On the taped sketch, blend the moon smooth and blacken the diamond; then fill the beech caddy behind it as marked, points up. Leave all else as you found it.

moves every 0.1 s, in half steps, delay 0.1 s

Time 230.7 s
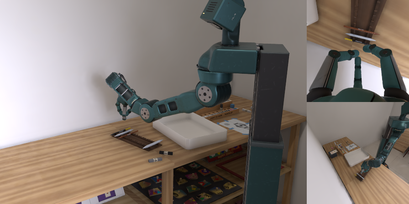C517 R465651686490594534410506457018t500495645i521512653m480512653e500623618

hold
hold
hold
hold
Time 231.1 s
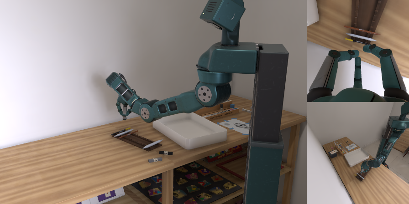C517 R465651687490594534410506458018t500495645i521512653m480512653e500623618

R500504500501498496500t500495503i499500500m501500500
R506522501505490483500t500490507i495497500m504497500
R513542505512482468500
R517554505517474454500t500494504i495497500m505497500
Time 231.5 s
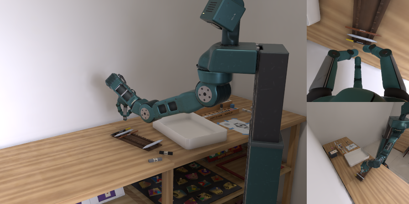C517 R466654687497593536413515453020t500488650i519511653m482511653e500625616

R518558503518472450500t500498501i498499499m502499499
R514556503513480464500t500504498i494497497m506497497
R508552501508488481500t500499500i498499500m502499500
R504542501t500502499i496498499m503498499
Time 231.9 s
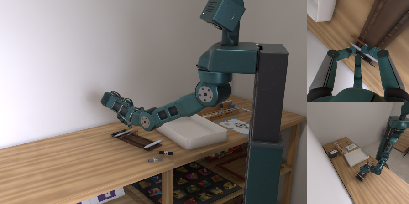C517 R470666688517587547431544443013t500487651i513508651m487508651e500632611

R500532498t500505498i493496497m507496497
R498516500t500509496i489493494m511493494
Rt500497502i502501502m498501502
R500500500
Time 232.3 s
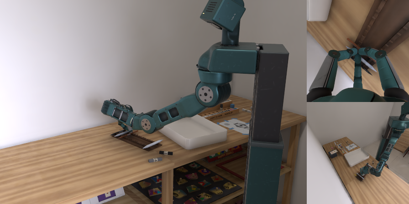C517 R470672688518586548432546443000t500491649i507504649m493504649e500632610

hold
Ri503502501
Rt500499500
hold
hold
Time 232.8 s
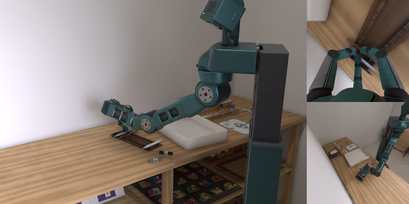C517 R470672688517586548432545443014t500485652i513508652m487507653e500632610

hold
R498504500
R496508499502500498500
R496512499
R496516501500498500500
R498516502
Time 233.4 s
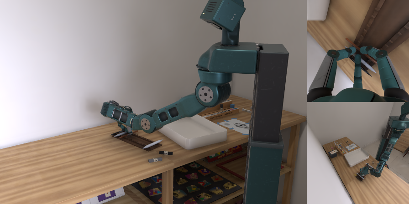C517 R470674688518586548432546443014t500485652i513508652m487507653e500632610

R500514502
R500508502
hold
hold
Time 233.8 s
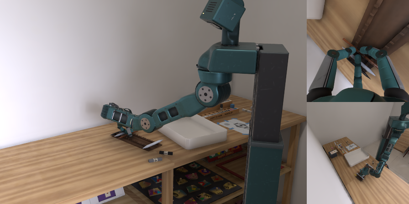C517 R469676689517586548433546442014t500485652i513508652m487507653e499631611

hold
Ri492496499m507496499
hold
hold
Ri494497498m505497498
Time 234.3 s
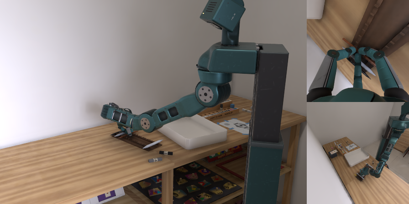C517 R469676689517586548432546442007t500485652i509505653m491505653e499631611

Ri492495496m507496496
Ri489494495m510494495
Ri488493493m511494494
Ri488493492m512493493
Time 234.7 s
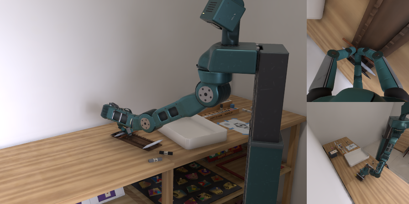C517 R469676689517586548432546442004t500485652i507504652m493504652e500631611

Rm513493492
hold
hold
R498472500500502502500
R494440497500502508500
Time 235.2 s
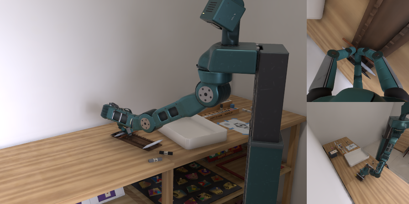C517 R469674689517586548432546443004t500485652i507504652m493504652e500631611

R484420487500506531500
R477416471499508551500
R472410464499508561500
R471406460500508563500
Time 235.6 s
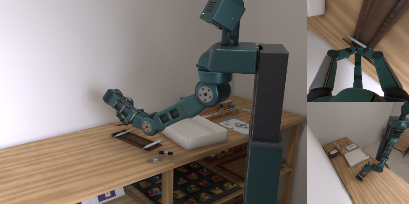C517 R464656683491587548418521446004t500485652i507504652m493504652e502636609

R476416465499506557500
R481434472499504547500
R489462484499502528500
R497486495
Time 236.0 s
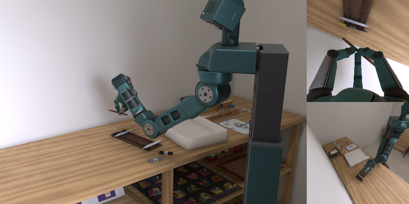C517 R459642677463579549414492449004t500485652i507504652m493504652e504638609

hold
hold
R500500500 B499500500
B497500503
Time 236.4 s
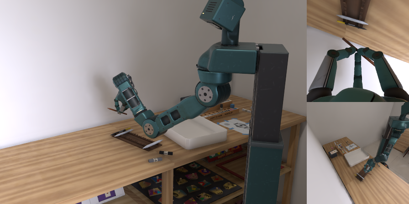C517 R458641677463579548414491449004t500485652i507504652m493504652e504637609

B491500510
B483500518
B476500522
R505496497 B469500526
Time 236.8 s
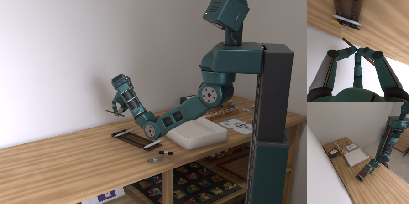C517 R457642667460579546418491443004t500485652i507504652m493504652e507637603

B462500534
B456499542
R502498498 B452499550
B447498557
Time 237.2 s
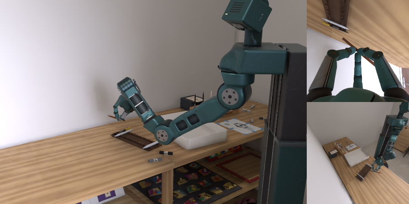C517 R462641646454579539427491432004t500485652i507504652m493504652e520637589

R500500498 B442498564
B438497569
B435497573
B433497577
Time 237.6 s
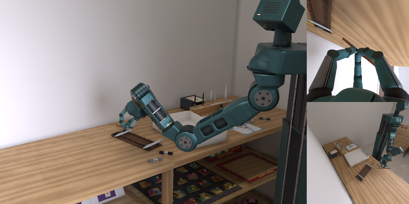C517 R473641616446579529443491418004t500485652i507504652m493504652e543637573

B432496580
R500500500 B431495583
B431495582
B432495580
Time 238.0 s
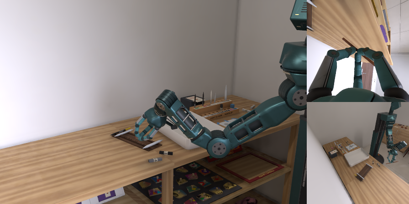C517 R493641585441579515465492407004t500485652i507504652m493504652e571637560

B433496578
B435496575
B439496573
R498500502 B443496569
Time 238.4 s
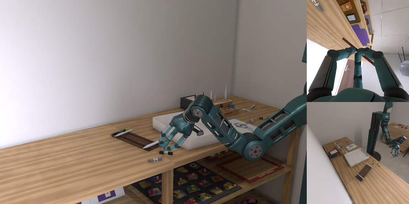C517 R519641562439579501488491401004t500485652i507504652m493504652e600637556

B447497561
B452497554
B459497549
B465498541
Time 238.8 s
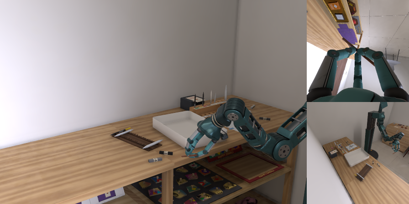C517 R541641548440579490505491401004t500485652i507504652m493504652e622637556

R496502499 B471498531
B478499524
R498502502 B486499515
R498502502 B493499507
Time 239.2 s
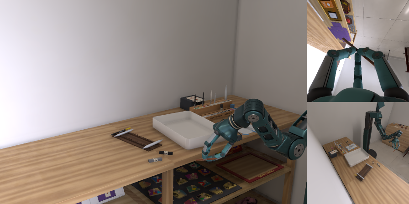C517 R552641544441579485513491401004t500485652i507504652m493504652e632637559

B498499501
B502499496
B504499491
B505499486
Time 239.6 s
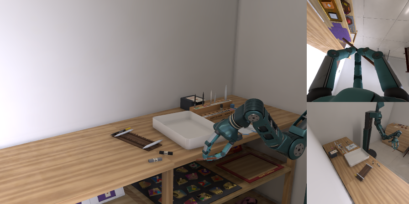C517 R550641547441579486511491401004t500485652i507504652m493504652e631637560

B506499480
R500500502 B508499474
B510499469
B511499464
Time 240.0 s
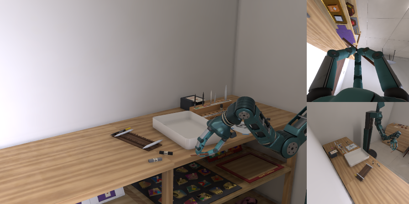C517 R544641557440579491503491400004t500485652i507504652m493504652e625637564

R498500500500502500500 B512499459
B514499454
B515499449
R500500502 B516498445
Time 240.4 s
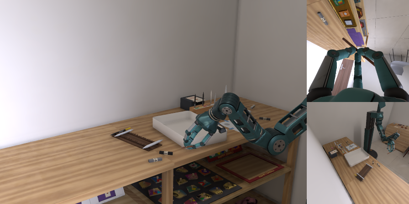C517 R534641576439579501488491401004t500485652i507504652m493504652e615637571

B517498441
B519498438
B519498435
B520498432
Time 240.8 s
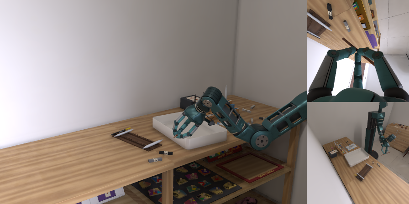C517 R526641605440579513468491406004t500485652i507504652m493504652e604637583

B521498429
B522498427
B522498426
B522498424
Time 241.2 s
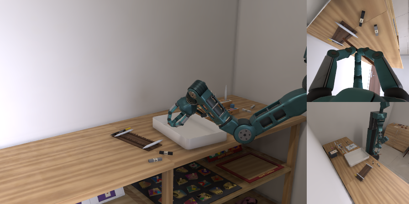C517 R523641640445579526447491416004t500485652i507504652m493504652e595637600

B523498422
R502500502 B523498421
B523497420
B523497420
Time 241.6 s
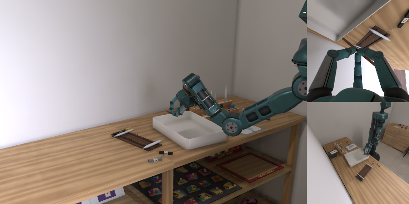C517 R531641678454579540427491432004t500485652i507504652m493504652e589637621

B524498422
B524498423
B523498423
B522498423
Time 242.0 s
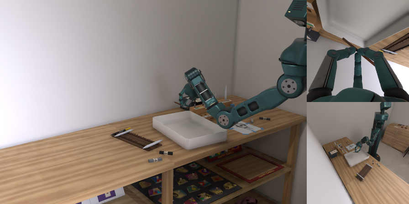C517 R547641713465579550412491453004t500485652i507504652m493504652e589637643

B522498424
B522498425
B521498428
R498500500 B520498431
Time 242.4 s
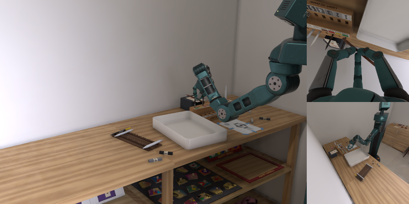C517 R570641740479579557403491476004t500485652i507504652m493504652e594637662

B519498434
B519498437
B518498439
B516498444
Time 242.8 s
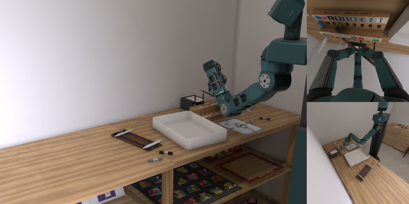C517 R595641759491579560400491497004t500485652i507504652m493504652e602637678

B515498448
R500498498 B514498452
B513498456
R498500500 B512498461
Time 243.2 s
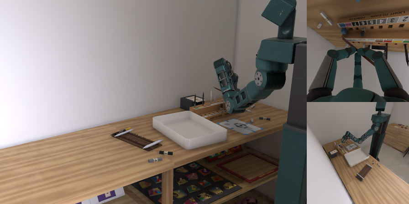C517 R616641770501579561401491512004t500485652i507504652m493504652e610637688

B510499465
B509499470
B507499473
B505499478
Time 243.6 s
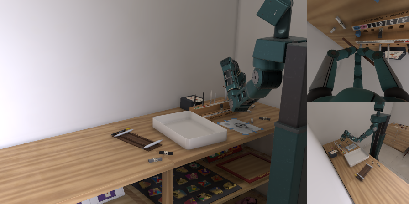C517 R629641775506579560403491522004t500485652i507504652m493504652e615637694

B504499483
R498498498 B503499487
hold
R498500500
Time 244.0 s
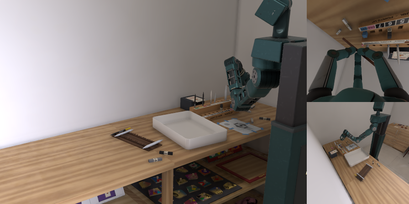C517 R634641776509579560404491525004t500485652i507504652m493504652e617637696

hold
hold
hold
hold
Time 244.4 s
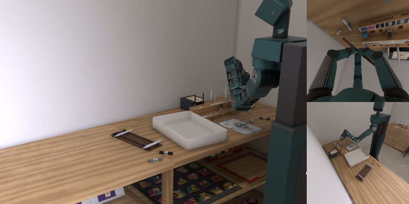C517 R634641776509579560404491525004t500485652i507504652m493504652e618637696

hold
hold
B500500500
R500492500e500494500
R500478500e500478500
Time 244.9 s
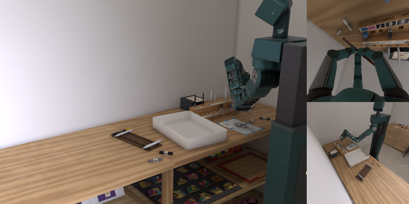C517 R634641776509579560404491525004t500485652i507504652m493504652e618637696

R500464500e500464500
R500460500e500460500
R500466500e500466498
R500482500e500480498
